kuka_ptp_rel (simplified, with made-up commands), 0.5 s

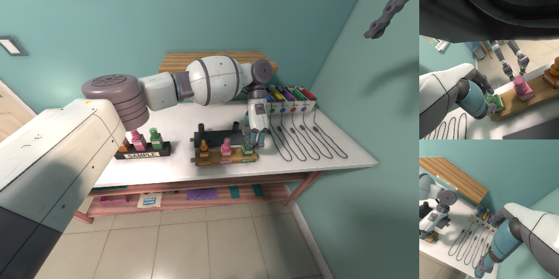R joints 46 108 14 115 102 -76 29, 557 -464 463, 0 0 -100, 100 0 0, 119, tips 21 -14 152, 30 130 154, 6 130 155. L joints 116 1 -90 73 123 -97 -102, 612 -212 103, 0 0 -100, 100 8 0, 22, tips 22 -36 153, 34 -80 154, 9 -78 154. Torso joints 404. Base. Head -5 45. Camera 228 -8 517, 70 -7 -71, -10 -100 0

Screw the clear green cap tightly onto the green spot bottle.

R: PTP_REL {A1 -0.09, A2 0.05, A3 0.03, A4 0.01, A5 0.01, A6 0.06, A7 0.02}
L: PTP_REL {A1 -0.23, A2 0.36, A3 0.29, A4 0.15, A5 0.28, A6 0.44, A7 0.88}
L: GRIP(27.5)
L: SET_thumb({thumb_x 0.2, thumb_y 8.7, thumb_z 1.2})
L: SET_index({index_x 0.1, index_y -5.2, index_z 0.2})
L: SET_middle({middle_x -0.1, middle_y -5.7, middle_z 0.7})
